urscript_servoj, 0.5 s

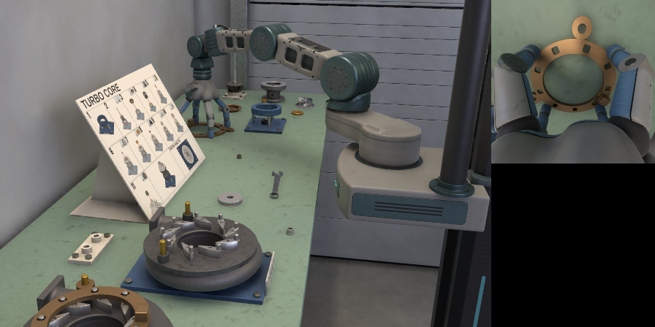R joints 51 -18 70 36 -1 74 26, 625 -419 15, 0 0 -100, 53 -85 0, 149, tips 0 -84 157, 84 0 157, 0 84 157, -84 0 157. Torso joints 573. Base. Camera 160 1299 555, 17 -92 -35, -98 -19 1
servoj([0.8856, -0.3190, 1.2250, 0.6211, -0.0145, 1.2949, 0.4598])
rq_move(18)
set_thumb([0.000, -0.084, 0.157])
set_index([0.084, 0.000, 0.157])
set_middle([0.000, 0.084, 0.157])
set_ring([-0.084, 0.000, 0.157])
set_torso([0.573])
set_base([0.000, 0.000, 0.0000])

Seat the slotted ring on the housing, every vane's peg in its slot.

servoj([0.8765, -0.3080, 1.1829, 0.6169, -0.0199, 1.3436, 0.4460])
rq_move(142)
set_thumb([0.000, -0.053, 0.160])
set_index([0.037, 0.000, 0.159])
set_middle([0.000, 0.037, 0.159])
set_ring([-0.038, 0.000, 0.159])
